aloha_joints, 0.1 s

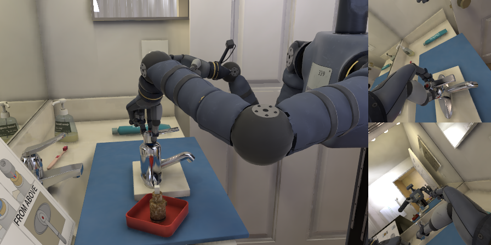R joints 6 14 19 141 43 -53 63, 494 -227 290, 62 78 -5, 75 -58 31, 96, tips 15 -12 123, 21 106 124, 4 106 125, -13 107 122, -28 104 102. L joints 81 31 -72 92 87 -67 -6, 559 27 146, -2 0 -100, -42 91 0, 23, tips 15 -28 124, 24 -65 125, 6 -69 125, -10 -43 56, -22 -42 51. Torso joints 623. Base. Camera 493 870 453, -2 -95 -31, -100 3 -1
[1.417, 0.542, -1.265, 1.613, 1.523, -1.163, -0.101, 0.24, 0.015, -0.028, 0.124, 0.024, -0.065, 0.125, 0.006, -0.069, 0.125, -0.010, -0.043, 0.056, -0.022, -0.042, 0.051, 0.107, 0.248, 0.324, 2.458, 0.759, -0.921, 1.105, 1.00, 0.015, -0.012, 0.123, 0.021, 0.106, 0.124, 0.004, 0.106, 0.125, -0.013, 0.107, 0.122, -0.028, 0.104, 0.102, 0.623, 0.000, 0.000, 0.000]

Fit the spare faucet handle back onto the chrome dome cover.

[1.413, 0.541, -1.266, 1.611, 1.521, -1.161, -0.103, 0.09, 0.019, -0.059, 0.112, 0.022, -0.049, 0.120, 0.006, -0.053, 0.119, -0.010, -0.043, 0.056, -0.021, -0.041, 0.051, 0.108, 0.248, 0.324, 2.457, 0.758, -0.922, 1.105, 1.00, 0.015, -0.012, 0.123, 0.021, 0.106, 0.124, 0.004, 0.106, 0.125, -0.013, 0.107, 0.122, -0.028, 0.104, 0.102, 0.623, 0.000, 0.000, 0.000]
